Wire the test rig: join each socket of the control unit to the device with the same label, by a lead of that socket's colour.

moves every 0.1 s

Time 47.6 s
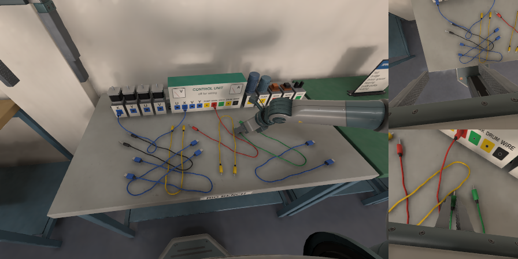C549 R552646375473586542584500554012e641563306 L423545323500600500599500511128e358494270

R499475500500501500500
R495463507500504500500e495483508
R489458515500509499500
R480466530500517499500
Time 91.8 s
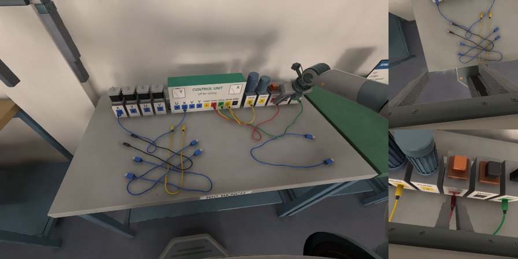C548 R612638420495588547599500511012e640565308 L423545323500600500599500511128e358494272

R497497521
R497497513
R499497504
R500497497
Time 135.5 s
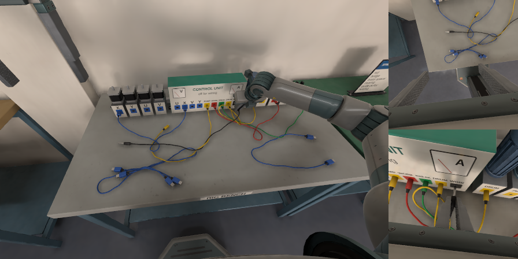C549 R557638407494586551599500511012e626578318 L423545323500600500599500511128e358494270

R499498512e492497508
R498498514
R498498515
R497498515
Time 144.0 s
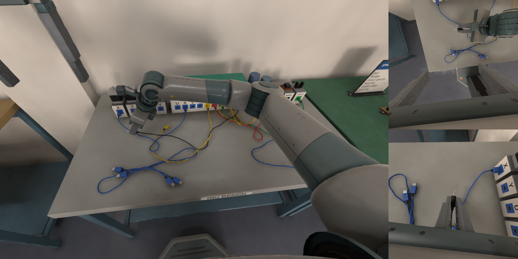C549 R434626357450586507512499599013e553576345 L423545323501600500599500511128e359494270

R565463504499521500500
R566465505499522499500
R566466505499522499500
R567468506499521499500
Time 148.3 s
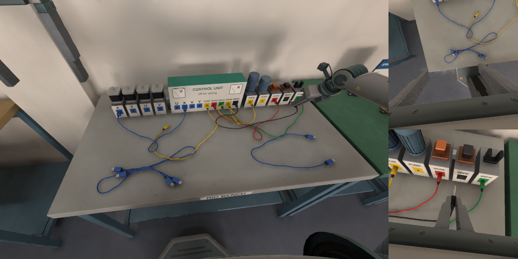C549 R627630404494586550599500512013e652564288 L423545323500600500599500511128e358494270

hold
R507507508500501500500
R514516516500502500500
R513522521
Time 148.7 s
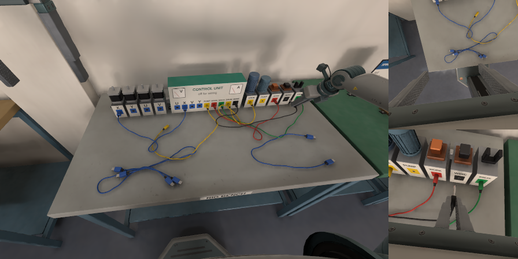C549 R630633407494587550599501511013e651565290 L423545323500600500599500511128e358494270

R507521519
R501513512
R499505505
hold
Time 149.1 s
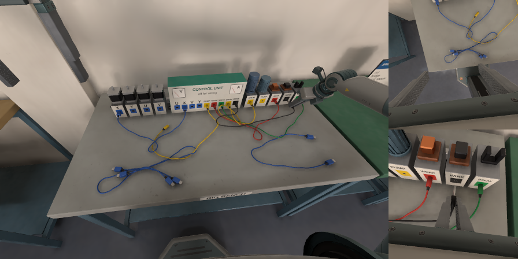C549 R631638411495587550599500510013e648568294 L423545323500600500599500511128e358494270

hold
hold
hold
R500500501
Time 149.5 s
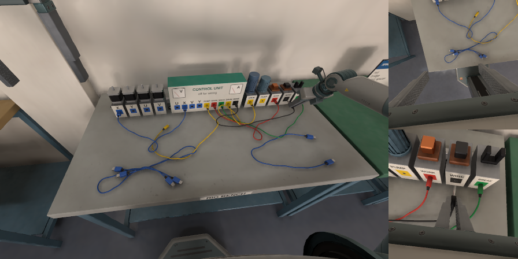C549 R631638411495587550599500510013e648568294 L423545323500600500599500511128e358494270

R500501503501500500500
R499501506
R498500509
R498498509
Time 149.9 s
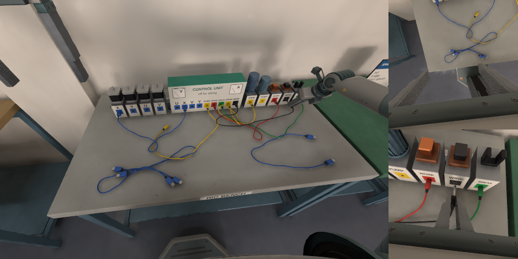C549 R631639413494586550599500510013e647569296 L423545323500600500599500511128e358494270

R498498509
R498498510
R498497513
R497498517
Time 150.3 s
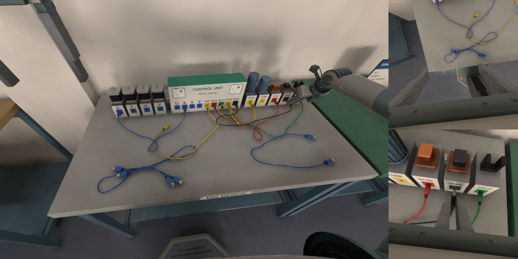C549 R630638418494586550599501510013e645569299 L423545323500600500599500511128e358494271

R498499516
R497498517
R497499520
R497499520
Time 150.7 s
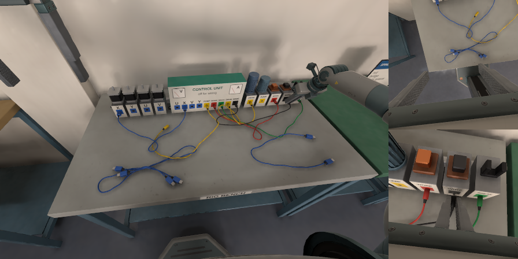C548 R630638421494587548599501510013e642570305 L423545323500600500599500511128e358494271

R497499523
R498499520
R498499513
R500499504
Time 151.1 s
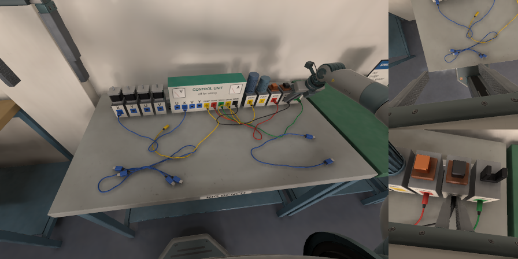C548 R630638425495588547599501510013e639571309 L423545324500600500599500511128e358494272

R501500496
R500500495
hold
hold
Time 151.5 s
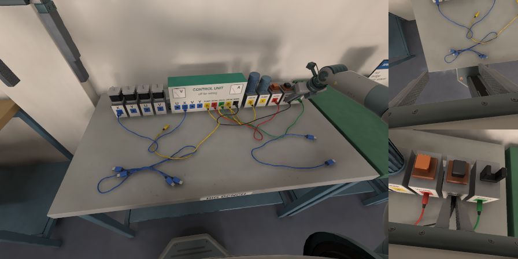C549 R630638422495586550599500510013e641570304 L423545323500600500599500511128e358494270

hold
hold
R499500497
R499500497500500500510
hold
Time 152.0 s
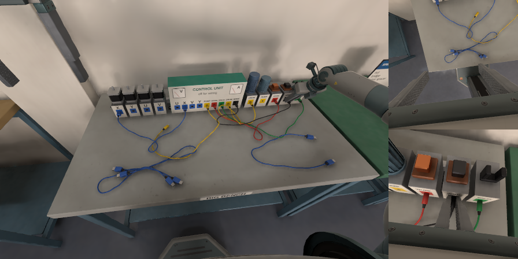C549 R630638423495586551599500510013e641570304 L423545323500600500599500511128e358494270

hold
hold
hold
hold
hold
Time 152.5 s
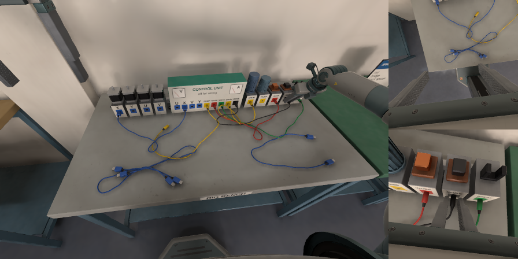C549 R630638422495586550599500510023e642570304 L423545323500600500599500511128e358494270

hold
R499492495
R500481489
R493471480499499500500
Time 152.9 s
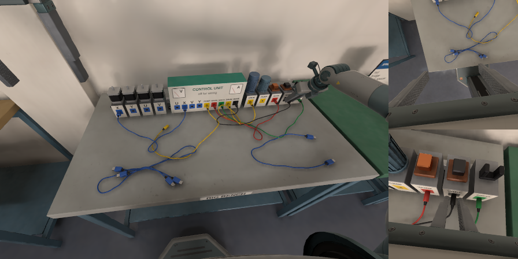C549 R630635420495586550599500510023e643569302 L423545323500600500599500511128e358494270

R479469472499496500500
R460475467499493500500
R445485466500491500500
R434494467500490500500e505496493
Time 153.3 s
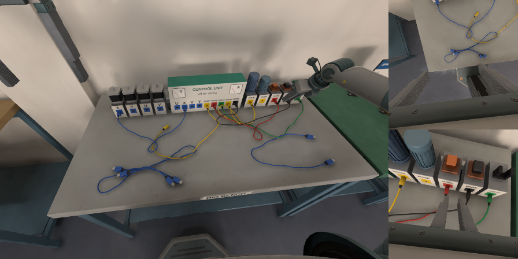C549 R616628410492586550598500518023e648566296 L423545323500600500599500511128e358494270

R429499468499489500500e501497499
R428500468499489500500
R428499467499489501500
R428499467500489501500
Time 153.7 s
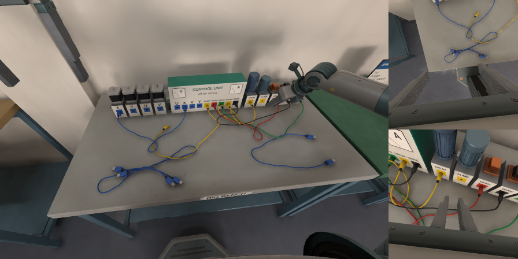C549 R592628400486587548595499530023e648565295 L423545323500600500599500511128e358494270

R428499467500488501500
R428500467500488501500
R429499467499488501500
R429499468499489500500e483507523
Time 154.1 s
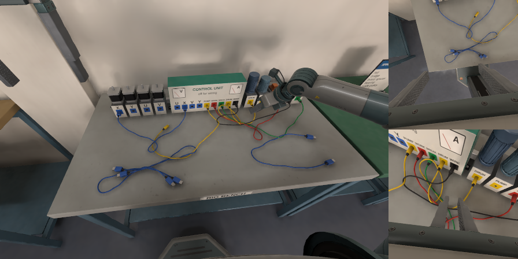C549 R571628391480586546591500541023e645568299 L423545323500600500599500511128e358494270

R429499468500489500500e480506526
R429499467500489500500
R429500467500489500500
R429499467499489500500
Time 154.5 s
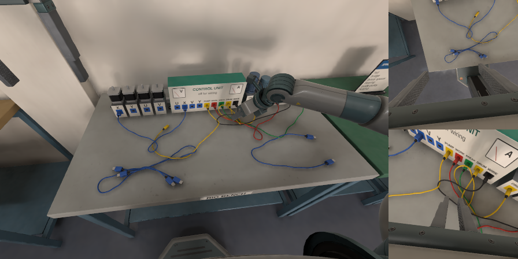C549 R547628380474587543585499552023e638570309 L423545323500600500599500511128e358494270

R429499467500489501500
R430499467500489501500e461511534
R430499467500488501500
R430499467500488500500
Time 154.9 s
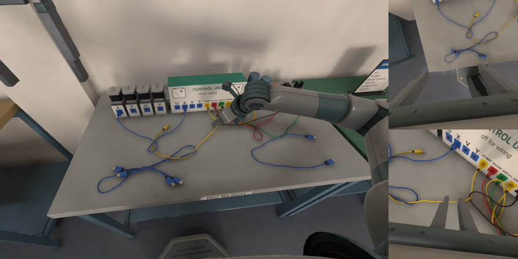C549 R520628368468587538577500564023e626575320 L423545323500600500599500511128e358494270

R430500467500488500500
R429499467500489500500e444511534
R430499467500489500500e441509532
R430499467500489500500e438509529
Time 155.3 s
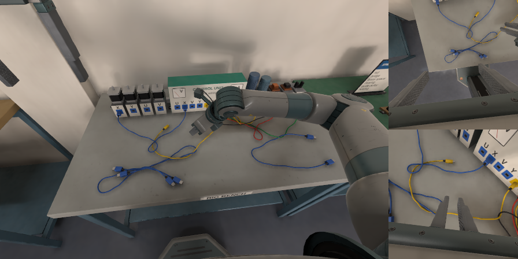C549 R499628359464587535569500573023e607578332 L423545323500600500599500511128e358494270

R430500467500489500500e436508526
R430501467500489501500
R431505467500489501500
R439509469499491501507
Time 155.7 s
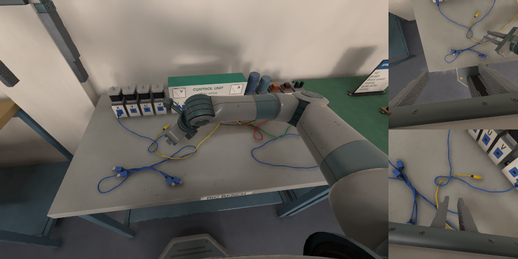C549 R472630347459587529557500582023e585582340 L423545323500600500599500511128e358494270

R450511474500493500500
R467509482500495500500
R483505490
hold
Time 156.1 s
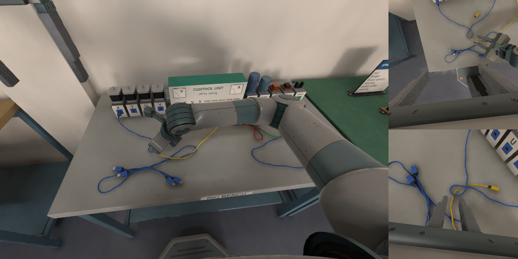C549 R461633341458587526553500585030e571585342 L423545323500600500599500511128e359494270

hold
hold
hold
hold
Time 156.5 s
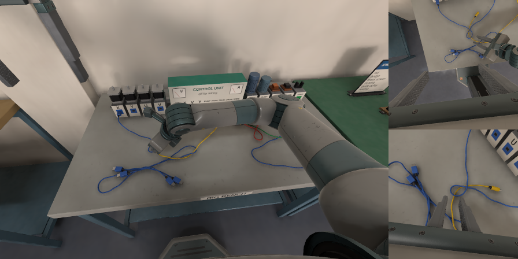C549 R460633341458587526553500585030e571586342 L423545323500600500599500511128e358494270

hold
hold
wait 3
R503500499
hold
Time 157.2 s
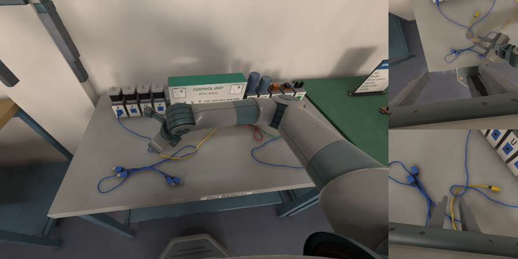C549 R461633341458587526553500585030e571586342 L423545323500600500599500511128e358494270

hold
hold
hold
R501508499500500500492e502503499
R501517499e503509497
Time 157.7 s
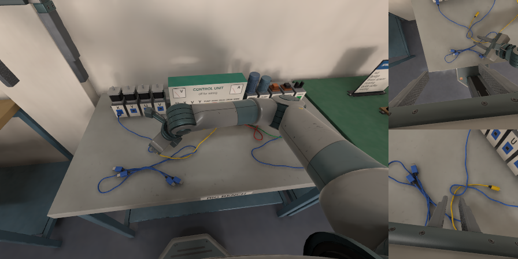C549 R461633341458587526553500585030e571586342 L423545323500600500599500511128e358494270

R501525499500500501500e504515494
R501527499e504517493
R501525500
R501522499
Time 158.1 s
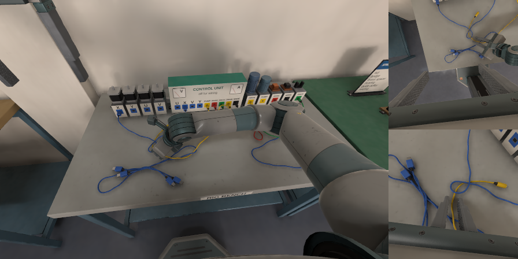C549 R461642341457587526553500585022e573591340 L423545323500600500599500511128e358494270

R501514499
hold
hold
hold
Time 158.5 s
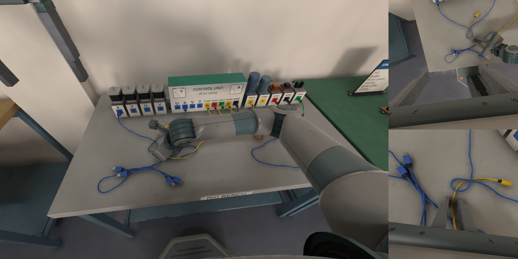C549 R461646341457586526553500585022e573593338 L423545323500600500599500511128e358494270

R501499499500500500478
hold
hold
hold
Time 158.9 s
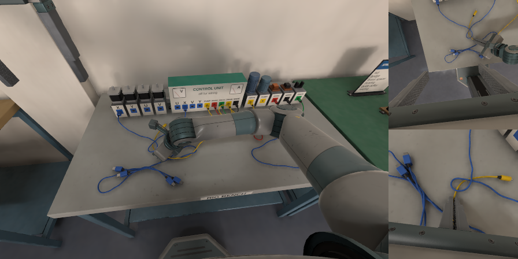C549 R461646341457587526553500585003e573593339 L423545323500600500599500511128e358494270

hold
hold
hold
hold
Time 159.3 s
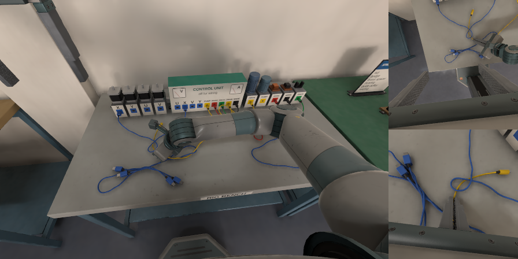C549 R461646341457587526553500585003e573593339 L423545323500600500599500511128e358494270

R510492495501497500500
R519484490501493500500
R529477485500490500500
R533474482500488500500
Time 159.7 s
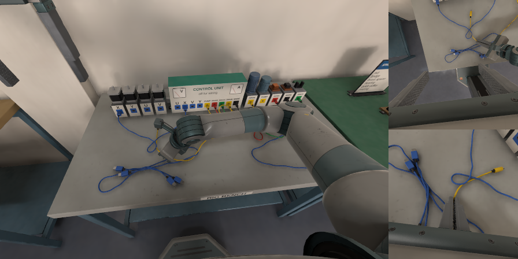C549 R466642339456586524547500588003e579590339 L423545323501600500599500511128e359494270

R538476482500487500500
R541481483500486500500e548477493
R545488486499485500500e554478488
R547493489499485500500e556480483
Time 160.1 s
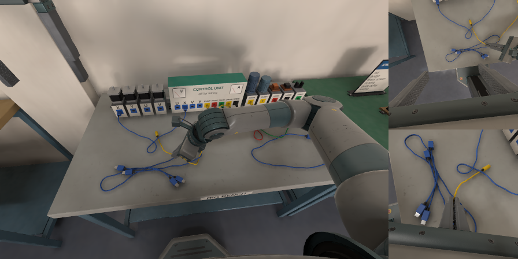C549 R481635333452586516531500595003e594583337 L423545323500600500599500511128e358494270

R549496491499485500500e556481479
R549497491500486500500
R548498491500486500500
R548498491500486500500
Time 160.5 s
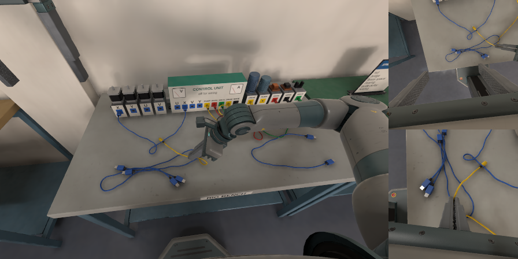C549 R497634330450586507514500599003e613577328 L423545323500600500599500511128e358494270

R548499493500486499500
R549501495500487499500
R548503497500489500500e541483467
R548505498500490500500
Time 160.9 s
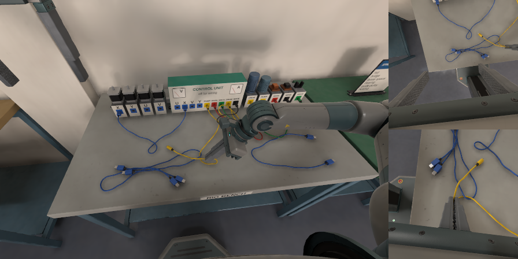C549 R513635329449586500499499600003e629572317 L423545323500600500599500511128e358494270

R548506499500491500500
R548507500500491499500
R546511500500492499500
R542516500500493500500
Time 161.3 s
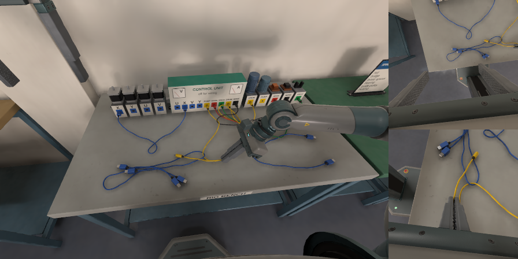C549 R529638329450586495489500599003e641568305 L423545323500600500599500511128e358494270

R531523500500495500500
R519526500500497500519
R509520499500499499500
R503511499
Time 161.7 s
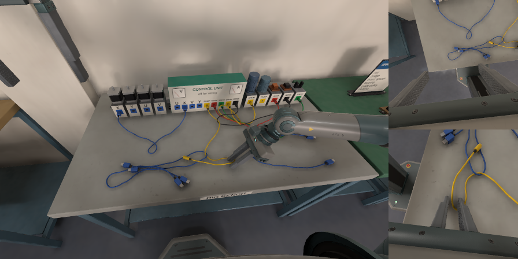C549 R536646329450586493486500599022e645570299 L423545323500600500599500511128e358494270

hold
R500498499
R500486499
R498473499500501500540
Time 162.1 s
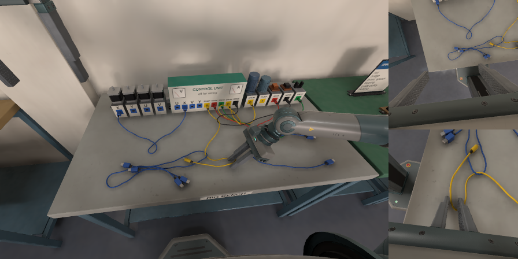C549 R536645329450587493486500599022e645570299 L423545323500600500599500511128e358494270

R487463499500503500540e496486510
R472463498500507500529
R452473499500512500500
R437486499500516500500
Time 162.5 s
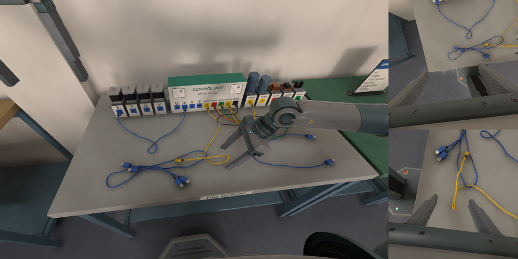C549 R528634329450587497493500600080e642566304 L423545323500600500599500511128e358494271

R428495498500518500500
R428498498500519501500e437520555
R438498498500517501500e441518546
R452498498500513501500
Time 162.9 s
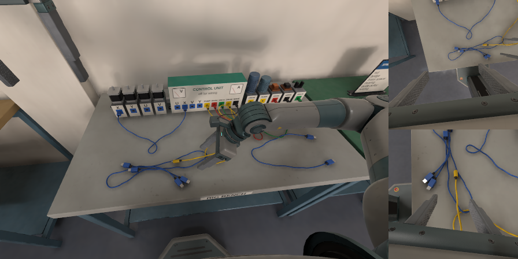C549 R505633329451587507514500599080e623573323 L423545323500600500599500511128e358494270

R471498498500508501500
R487499498
hold
hold
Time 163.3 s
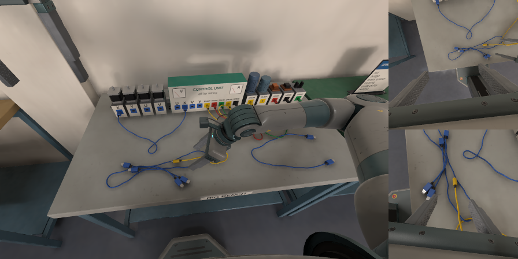C549 R498633329451586510521500598080e615576328 L423545323500600500599500511128e358494270

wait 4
R500499499
hold
hold
R490499501500494500500
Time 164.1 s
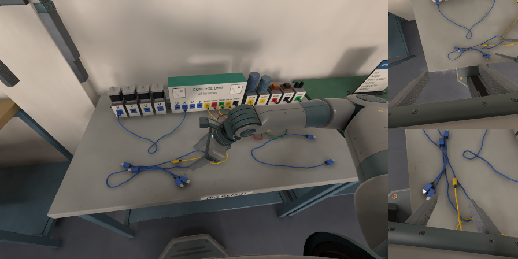C549 R498633329451586510520500598080e615576328 L423545323500600500599500511128e358494270

R479500503500488500500
R464500506501479499500
R456500508501474499500
R458499507500475500500
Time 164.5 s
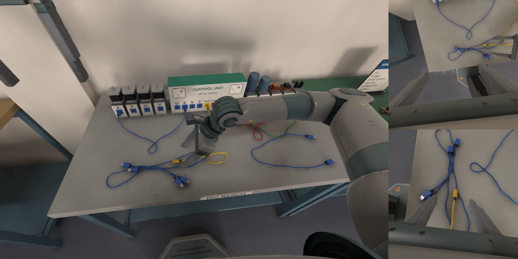C549 R486633331451587498496500600080e606575334 L423545323500600500599500511128e358494270

R467498505500480500500
R481498502500488500500
hold
hold
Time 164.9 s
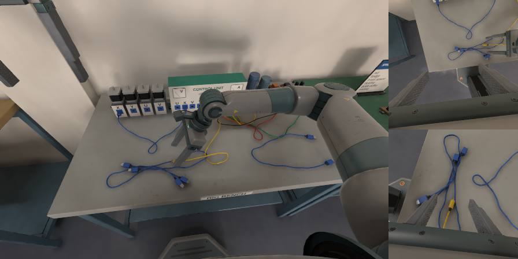C549 R479633332452587491482500598080e597573338 L423545323500600500599500511128e358494270

hold
hold
hold
R501503499501503495460
R501507499502507488460e476487512
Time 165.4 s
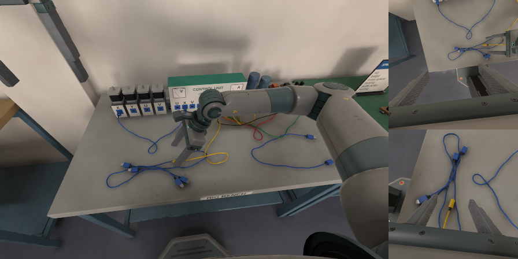C549 R479633332454588492484500599066e596573338 L423545323500600500599500511128e358494270

R501511499503511482460
R501513500503512479476
R502516500502512479500
R502519500501511481500
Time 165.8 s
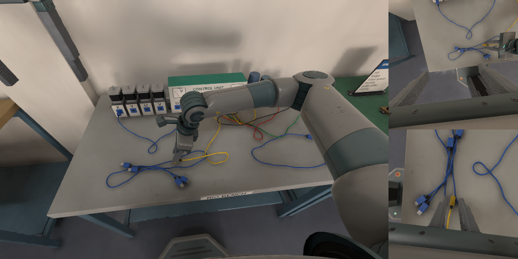C549 R480638332475597499497500600027e582567344 L423545323500600500599500511128e359494270

R502521499500508487500
R502520499
R502514499
R502507499501500500473
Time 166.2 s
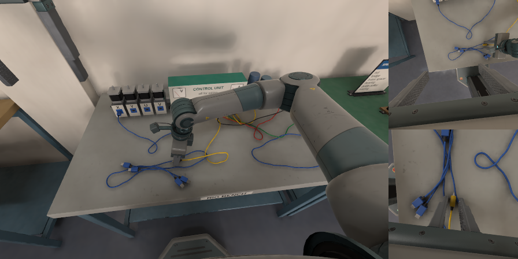C549 R480644332483599500503500600025e575569345 L423545323500600500599500511128e359494270

hold
hold
hold
R500497499500500501500
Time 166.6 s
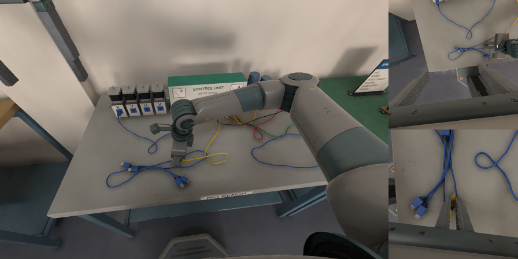C549 R480645332483599501503500600012e575569345 L423545323500600500599500511128e359494270

R501485499500500504500
R502470499500500508500
R508455501500502513500
R517447502500504516500e554481489
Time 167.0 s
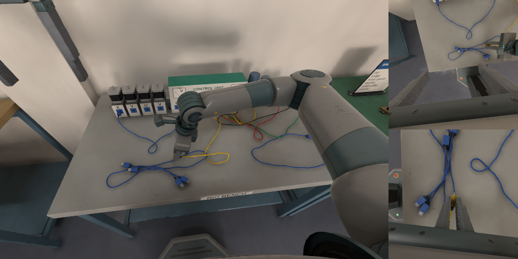C549 R480637332476597501503500600012e581567344 L423545323501600500599500511128e359494270

R533448506501510516500e569482481
R548455509501515515500
R560463511501519512500
R566470513502520511500
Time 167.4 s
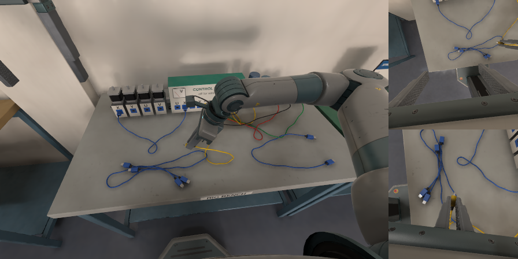C549 R497620336458590509521500598012e606562336 L423545323500600500599500511128e358494270

R570475516502522509500
R571481519502524507500e574491444
R572488524502525504500
R571494527501526502500
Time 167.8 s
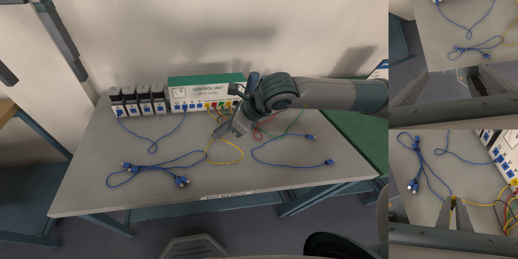C549 R521613343456586524547500588012e632559317 L423545323500600500599500511128e358494270

R572499529500527500500
R572502530500527500500
R572502531500527499500e534496454
R572502531501527499500e529493457
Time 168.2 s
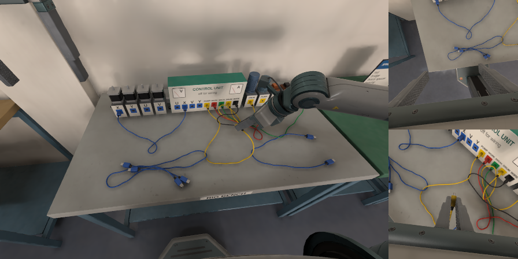C549 R545614353465586536573501569012e646559299 L423545323500600500599500511128e358494270

R572503530500527499500
R571504532500527499500
R567506537500525500500
R561509543500523500500
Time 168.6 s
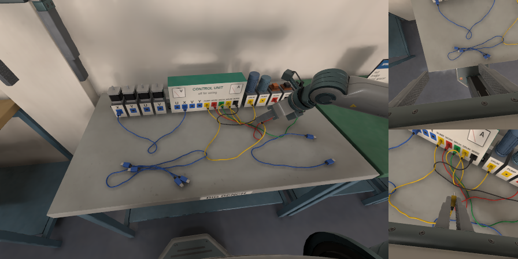C549 R569616365477587544590501544012e653557287 L423545323500600500599500511128e358494271

R553514551501520499500
R545518557501517499500
R538521561501514499500e487507524
R534522564501513499500e484506529
